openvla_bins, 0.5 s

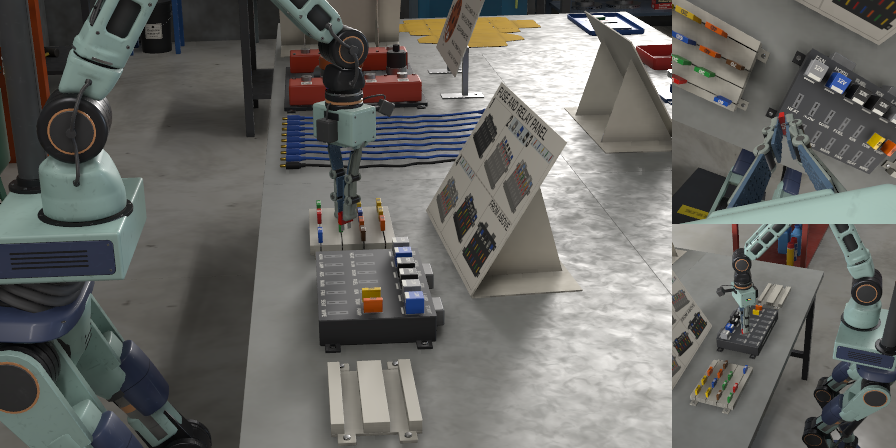R 17 -29 1843, 2 94 35, 69 24 -68, 8. Base. Camera 1558, -3 -93 -36

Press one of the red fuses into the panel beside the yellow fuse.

150 156 59 130 200 155 0 128 128 128
